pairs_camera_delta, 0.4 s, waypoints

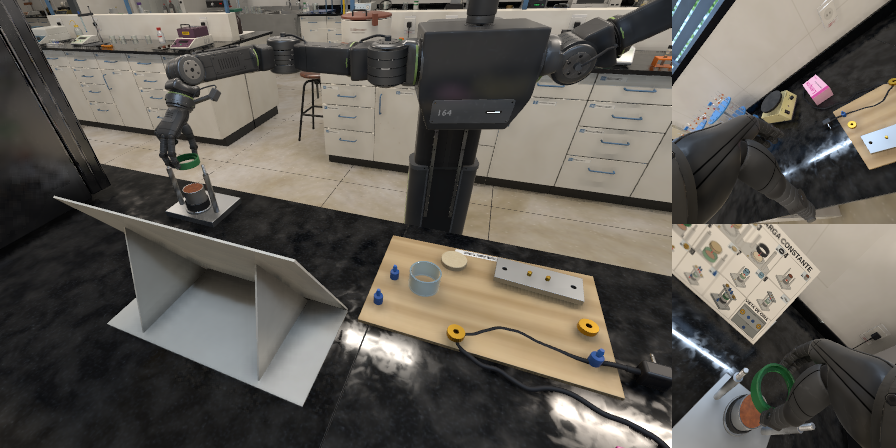R -370 -160 828, 5 80 59, -37 57 -73, 54, tips 12 4 105, 20 72 105, 5 71 105, -8 35 47, -19 35 43. L 586 -169 489, 4 80 60, 10 -60 79, 81, tips 13 10 103, 18 -89 104, 3 -90 105, -11 -90 102, -24 -88 86. Base. Camera 1424, -5 -80 -60

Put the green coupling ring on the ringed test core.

R: position x=-10 y=+41 z=+43 rotation rx=+0.6 ry=+0.3 rz=+0.5 grip=-15 thumb thumb_x=+1 thumb_y=+19 thumb_z=-1 index index_x=-1 index_y=-10 index_z=+0 middle middle_x=+0 middle_y=-9 middle_z=-2 ring ring_x=+0 ring_y=-1 ring_z=+1 little little_x=+0 little_y=+0 little_z=+0 | L: position x=+0 y=+0 z=+0 | base forward=+0 left=+0 turn_left=+0.0
